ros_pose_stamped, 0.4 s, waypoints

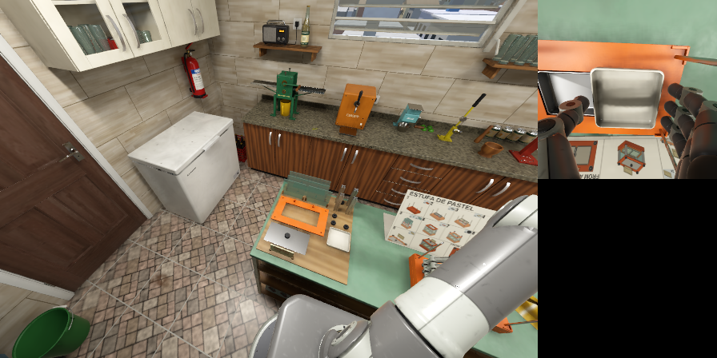R 487 -446 94, 1 0 -100, 10 100 0, 120, tips 0 -73 176, 30 70 178, 0 70 178, -30 70 178. Base. Camera 17 183 934, 66 24 -72, 34 -94 0
pose: {position: {x: 0.4867, y: -0.4457, z: 0.0940}, orientation: {x: 0.050, y: 0.999, z: -0.001, w: 0.005}}
gripper: {position: 0.1199}
thumb: {thumb_x: 0.0000, thumb_y: -0.0729, thumb_z: 0.1761}
index: {index_x: 0.0303, index_y: 0.0701, index_z: 0.1779}
middle: {middle_x: 0.0000, middle_y: 0.0703, middle_z: 0.1782}
ring: {ring_x: -0.0303, ring_y: 0.0699, ring_z: 0.1785}
base: {forward: 0.0000, left: 0.0000, turn_left: 0.000}

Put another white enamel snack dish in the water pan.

pose: {position: {x: 0.4938, y: -0.3966, z: 0.1398}, orientation: {x: 0.139, y: 0.990, z: 0.001, w: 0.003}}
gripper: {position: 0.1214}
thumb: {thumb_x: 0.0000, thumb_y: -0.0732, thumb_z: 0.1761}
index: {index_x: 0.0303, index_y: 0.0705, index_z: 0.1778}
middle: {middle_x: 0.0000, middle_y: 0.0708, middle_z: 0.1781}
ring: {ring_x: -0.0303, ring_y: 0.0699, ring_z: 0.1784}
base: {forward: 0.0000, left: 0.0000, turn_left: -0.001}
